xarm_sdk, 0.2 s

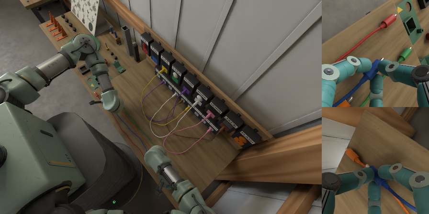R 339 -373 41, -1 -64 -77, 1 77 -64, 10, tips 0 -11 145, 13 6 146, -14 6 145. L 345 242 42, 0 64 -77, 0 77 64, 12, tips 0 12 145, 14 -7 145, -13 -6 145. Base. Camera 298 -285 894, 28 30 -91, 76 -65 2
right.set_servo_cartesian([339.3, -373.3, 40.8, -140.3, 0.0, 179.2])
right.set_gripper_position(61)
right.move_thumb(0.0, -10.5, 144.8)
right.move_index(12.7, 5.7, 145.9)
right.move_middle(-13.5, 6.0, 145.4)
left.set_servo_cartesian([344.9, 241.5, 41.8, 140.0, 0.0, 179.7])
left.set_gripper_position(71)
left.move_thumb(0.0, 12.3, 144.8)
left.move_index(13.6, -6.6, 145.1)
left.move_middle(-13.0, -6.0, 144.9)
base.move(0.0, 0.0, 0.0)

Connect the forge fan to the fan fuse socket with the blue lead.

right.set_servo_cartesian([339.1, -372.6, 43.9, -140.1, -0.1, 179.2])
right.set_gripper_position(0)
right.move_thumb(0.0, -10.0, 144.5)
right.move_index(8.5, 4.9, 144.3)
right.move_middle(-9.7, 5.9, 144.0)
left.set_servo_cartesian([345.3, 241.5, 44.4, 140.0, 0.0, 179.8])
left.set_gripper_position(49)
left.move_thumb(0.0, 11.8, 144.6)
left.move_index(11.0, -6.6, 143.9)
left.move_middle(-10.2, -5.7, 143.8)
base.move(-0.2, 0.1, 0.0)
